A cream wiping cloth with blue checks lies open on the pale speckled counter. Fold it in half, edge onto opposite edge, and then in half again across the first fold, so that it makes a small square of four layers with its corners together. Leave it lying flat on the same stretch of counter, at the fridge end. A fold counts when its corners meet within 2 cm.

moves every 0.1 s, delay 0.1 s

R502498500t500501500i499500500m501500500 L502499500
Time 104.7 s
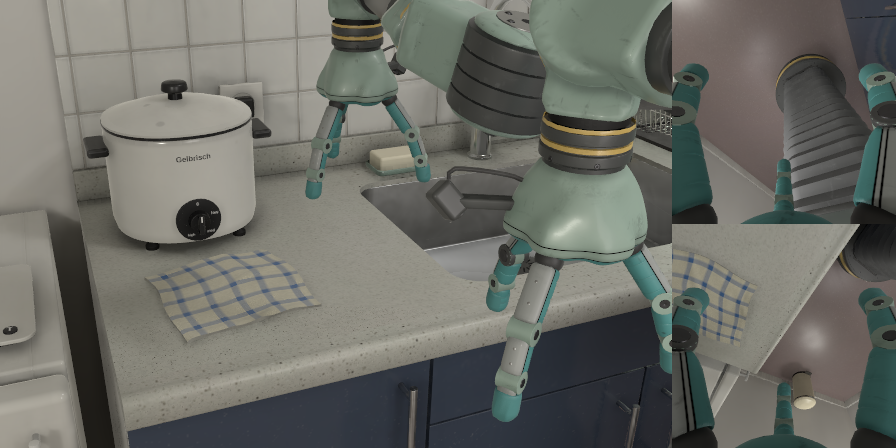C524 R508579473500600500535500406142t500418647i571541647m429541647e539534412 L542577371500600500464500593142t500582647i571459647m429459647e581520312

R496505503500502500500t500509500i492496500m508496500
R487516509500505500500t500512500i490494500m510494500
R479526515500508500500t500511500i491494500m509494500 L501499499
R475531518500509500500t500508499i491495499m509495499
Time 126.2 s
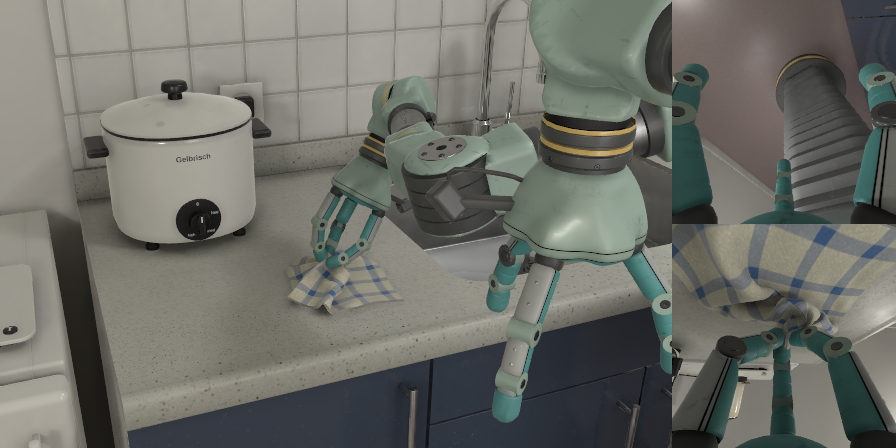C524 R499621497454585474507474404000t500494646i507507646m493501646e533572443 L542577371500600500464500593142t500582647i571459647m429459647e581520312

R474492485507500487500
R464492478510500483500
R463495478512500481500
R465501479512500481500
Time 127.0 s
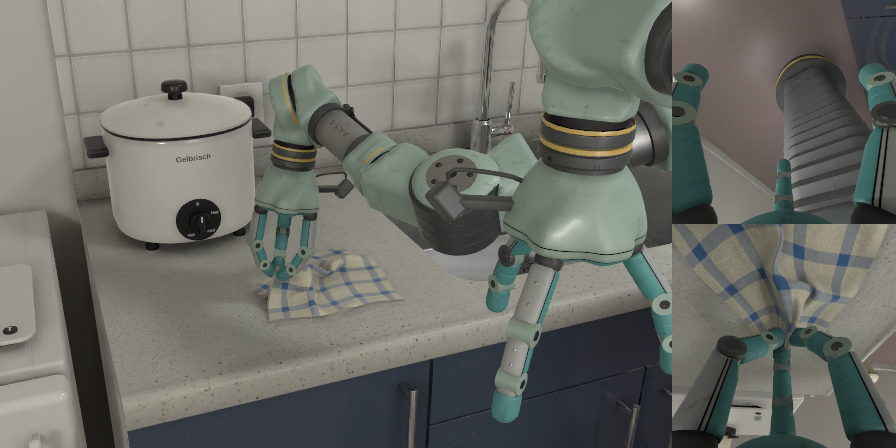C524 R479622487489599493501493400000t500494646i507507646m493501646e535576443 L542577371500600500464500593142t500582647i571459647m429459647e581520312

R485514490506500491500
R492510494503500495500
hold
R501499499
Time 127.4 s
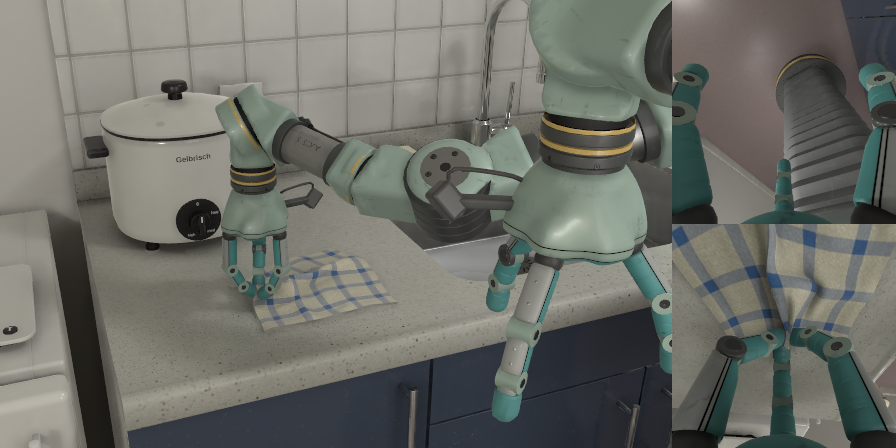C524 R474627485500600500500500400000t500494646i507507646m493501646e534575448 L542577371500600500464500593142t500582647i571459647m429459647e581519312

R502498499500500500500
hold
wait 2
R502502499t500524483i470480472m531485473
R502506499t500500495i492492490m508498491
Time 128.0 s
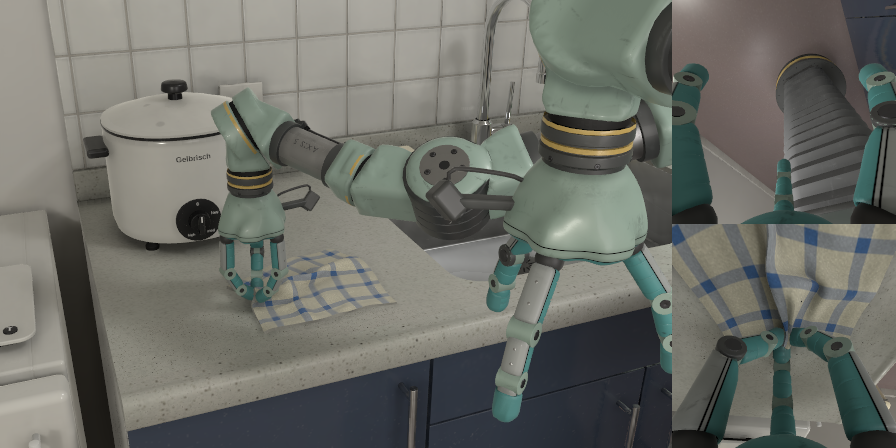C524 R474627484500600500500500400000t500494646i507507646m493501646e534575448 L542577371500600500464500593142t500582647i571459647m429459647e581519312

R502506499t500473501i522509500m479515501
Rt500467502i533516501m468522502
R501499499501500501500t500466502i535519502m465523503
Rt500475500i520511500m480512500
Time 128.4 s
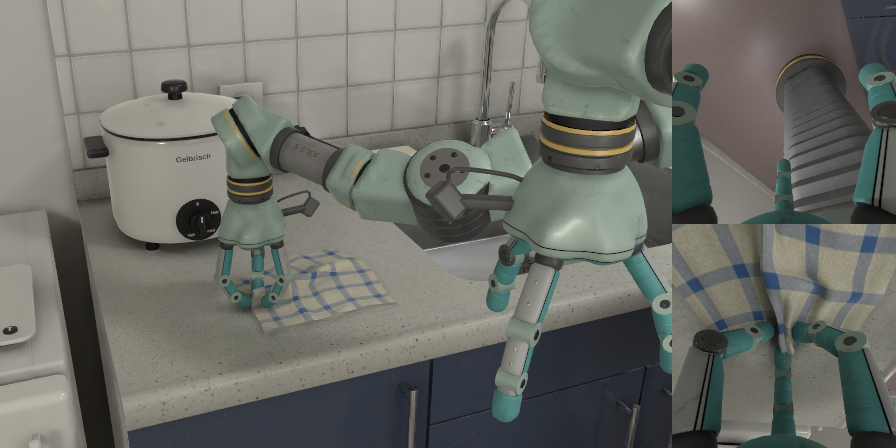C524 R474629484500600500500500400047t500469647i528516647m473516647e534576448 L542577371500600500464500593142t500582647i571459647m429459647e581519312

R501499498t500483499i511506499m491505499
Rt500496500m498501500
R501499498i501501500m501499500
Rt500509500i491495500m509495499
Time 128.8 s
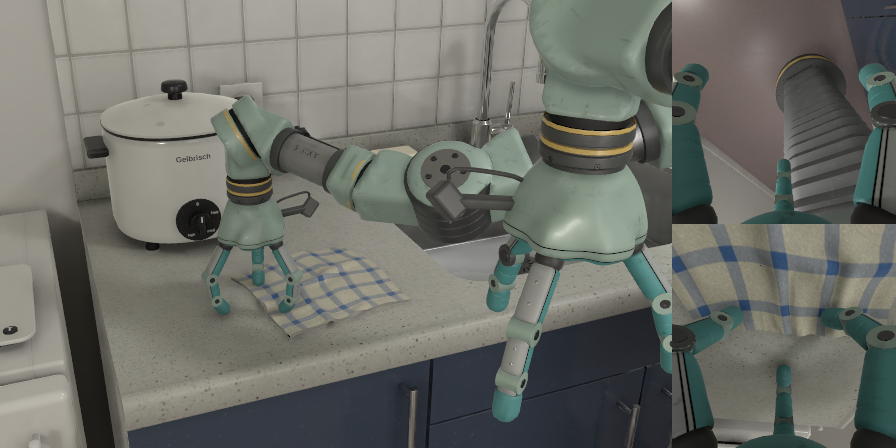C524 R473629484500600501500501400081t500450646i542524646m459523646e534576448 L542577371500600500464500593142t500582647i571459647m429459647e581520312

R501498498t500515498i481489497m517490497
R500498499t500518496i476486494m522487494
R500498499t500513498i484491497m514492497
R500498499t500494502i510506503m489506503
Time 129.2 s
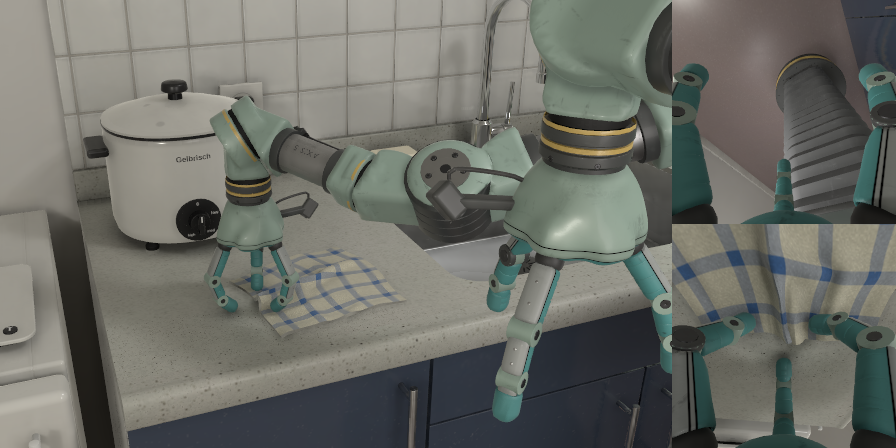C524 R473630484500600501500501400041t500467644i523513642m477513642e534575448 L542577371500600500464500593142t500582647i571459647m429459647e581520312

Rt500485503i519511505m481511505
R501497498
Rt500491501i511506501
R501499498t500497500i507504500m496503500
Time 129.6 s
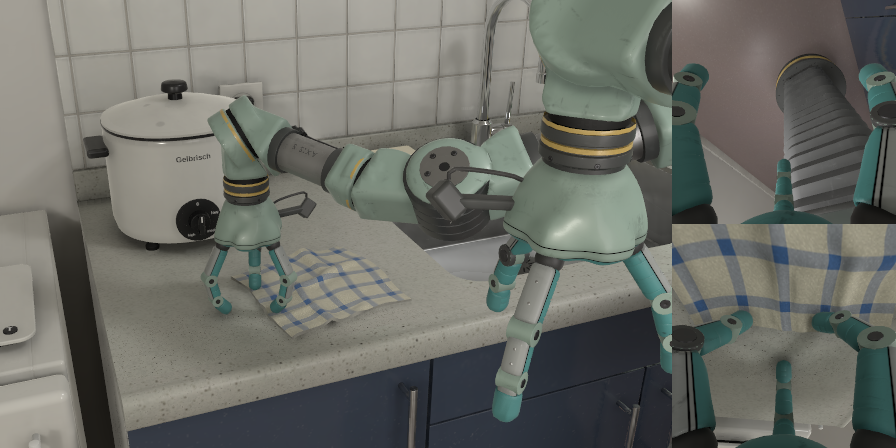C524 R472629484500600501500501400071t500455646i537521646m462521647e534575449 L542577371500600500464500593142t500582647i571459647m429459647e581519312

Ri505503500m498501500
R501499499t500501500
R501499499m499501500
R501499499m498501500
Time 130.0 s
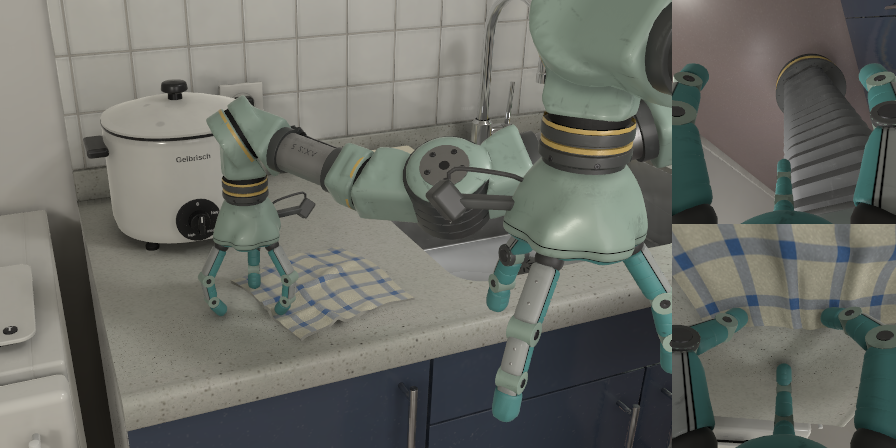C524 R472629483500600500500500400077t500454647i542524646m461522647e534575449 L542577371500600500464500593142t500582647i571459647m429459647e581520312

R501499498500500500500i501501501
R501499498i500501501
hold
R501499499i499500501m501500500
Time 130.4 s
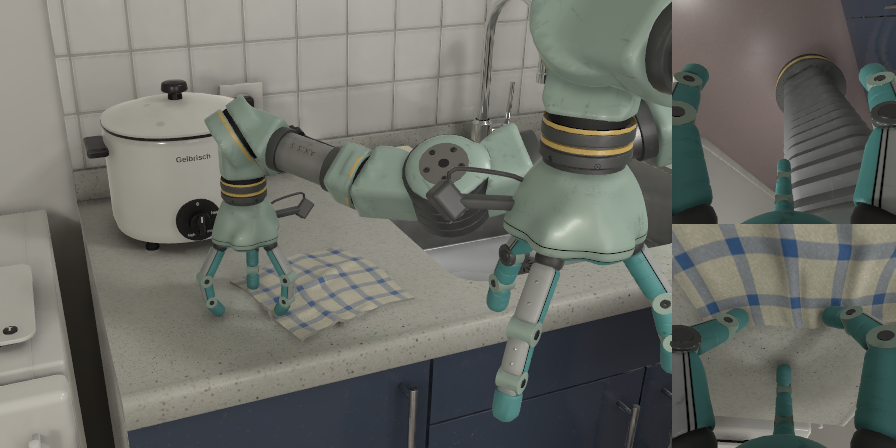C524 R471629483500600500500500400078t500454647i543524647m460523647e534574449 L542577371500600500464500593142t500582647i571459647m429459647e581520312

R501499499i498500501m501500500
R501498499
R501495499i497500500
R502490499i497500500
